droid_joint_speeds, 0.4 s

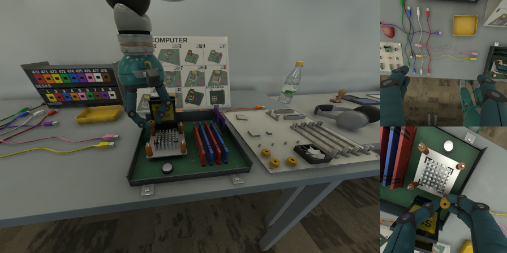R joints 101 23 -86 76 92 -77 -43, 485 44 74, 1 0 -100, -44 90 -1, 12, tips 0 -15 145, 12 13 146, -12 15 146. L joints 98 77 -62 80 -81 107 -62, 511 371 313, 0 1 -100, 0 -100 -1, 126, tips 0 75 145, 12 -74 147, -12 -74 147. Torso joints 467. Base. Head -8 33. Camera 196 -13 236, 83 -12 -54, -14 -99 0

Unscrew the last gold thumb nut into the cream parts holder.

[0.00, 0.00, -0.01, 0.01, 0.01, 0.00, 2.18, 0.86, 0.000, -0.007, 0.001, 0.000, 0.003, 0.000, 0.000, 0.003, 0.000, 0.00, 0.00, 0.00, 0.00, 0.00, 0.00, 0.00, 0.00, 0.000, 0.000, 0.000, 0.000, 0.000, 0.000, 0.000, 0.000, 0.000, 0.001, 0.000, 0.000, 0.000, 0.00, 0.00]
